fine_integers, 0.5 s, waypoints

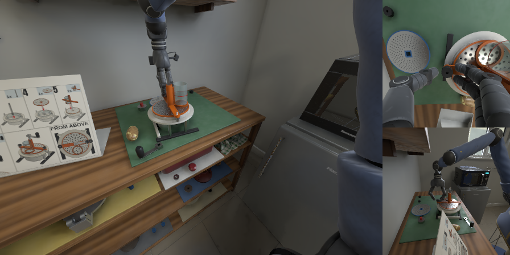R 774 -10 147, 0 0 -100, -97 -25 -1, 35, tips 0 -29 176, 15 28 178, -15 28 178. Base. Camera 140 -19 387, 78 -15 -61, -20 -98 0
77433,-965,14725,-24775,19224,-23,3488,0,-2945,17619,1517,2832,17768,-1517,2753,17756,0,0,0

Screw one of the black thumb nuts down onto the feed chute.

77234,-730,14724,-30758,6090,70,3485,0,-2890,17625,1517,2818,17773,-1517,2700,17751,4,-2,3
